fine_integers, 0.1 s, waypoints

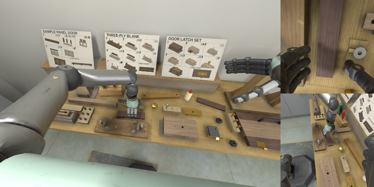R 434 -279 1347, 15 79 -59, 99 -15 6, 126, tips 0 -75 145, 23 74 147, 0 74 147, -23 74 147. L 527 108 900, -5 0 -100, 100 4 -5, 62, tips 0 41 145, 23 -38 146, 0 -38 146, -23 -38 146. Base. Head 7 52. Camera 130 7 1622, 61 8 -79, 12 -99 0
43375,-27899,134710,-17926,-15906,-9625,12610,0,-7532,14508,2303,7363,14674,0,7363,14674,-2303,7363,14674,52722,10834,90049,-21496,-22407,482,6174,0,4122,14483,2303,-3822,14635,0,-3823,14635,-2303,-3822,14635,0,0,0,1220,9061

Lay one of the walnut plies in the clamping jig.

43384,-27883,134710,-17930,-15920,-9631,12610,0,-7528,14510,2303,7360,14675,0,7360,14675,-2303,7360,14675,52821,10844,88840,-21542,-22525,378,6348,0,4109,14491,2303,-3904,14627,0,-3905,14627,-2303,-3904,14627,-57,45,-5,1220,9026
